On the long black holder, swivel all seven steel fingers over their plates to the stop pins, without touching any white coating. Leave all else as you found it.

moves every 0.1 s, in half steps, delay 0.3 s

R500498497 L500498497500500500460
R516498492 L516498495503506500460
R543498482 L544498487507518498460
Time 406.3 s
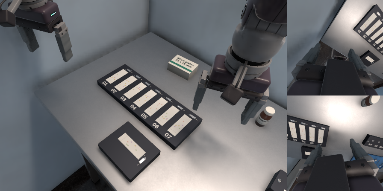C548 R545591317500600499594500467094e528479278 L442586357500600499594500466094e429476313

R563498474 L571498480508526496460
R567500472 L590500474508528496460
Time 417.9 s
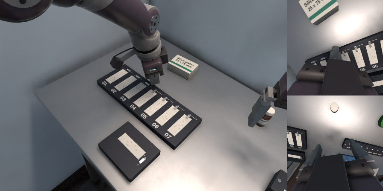C548 R573591307499600499594500467094e544482270 L512614361520597515520511403000e462519308

L479496495
L480496500
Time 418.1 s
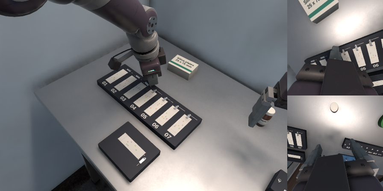C548 R573591306499600499594500467094e544482270 L510614360520597516520512403000e462516308

L480498503
L484498505
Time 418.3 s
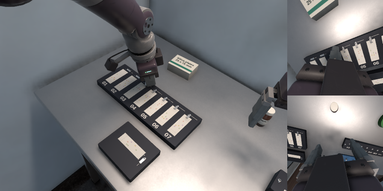C548 R573591307499600499594500467094e544482270 L508614360520597516520512403000e462514309

L488498503
hold
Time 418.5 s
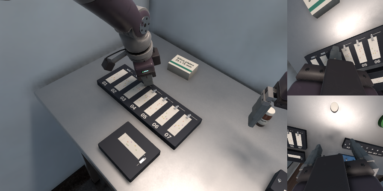C548 R573591307499600499594500467094e544482270 L506614360520597516520512403000e461513309

L494498501
hold
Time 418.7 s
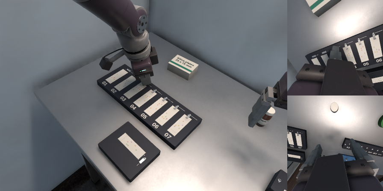C548 R573591306499600499594500467094e544482270 L506614360520597516520512403000e460513310

hold
hold
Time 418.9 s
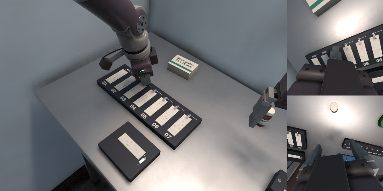C548 R573591306499600499594500467094e544482270 L506614360520597516520511403000e460513310

R498498499 L499494504
L501490508
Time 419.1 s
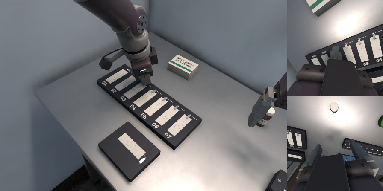C548 R573591307499600499594500467094e544482270 L506614360520597515520511403000e460513310

L500492524501500498500
L493498537
L490502537502500497500
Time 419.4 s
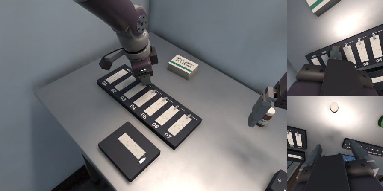C548 R573591307499600499594500467094e544482270 L506614361520597516520511403000e460514310

L490504527504498495500
L487502508
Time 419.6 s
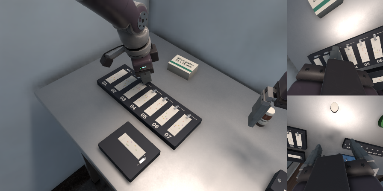C548 R573591307500600499594500467094e544482270 L506613364520597516520511403000e459517311

L483500493501500498500
L481498489
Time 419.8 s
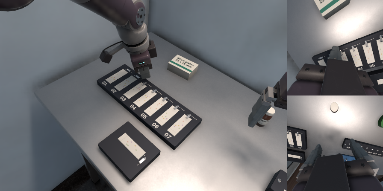C548 R573591307499600499594500467094e544482270 L505614368521596516521512403000e458519312

L480498490
L479496495
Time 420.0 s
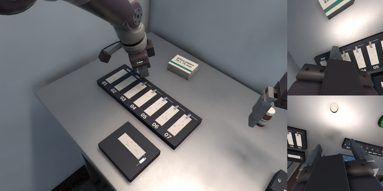C548 R573591307499600499594500467094e544482270 L504614369522596517521512403000e457518312

L478496499
L480498503
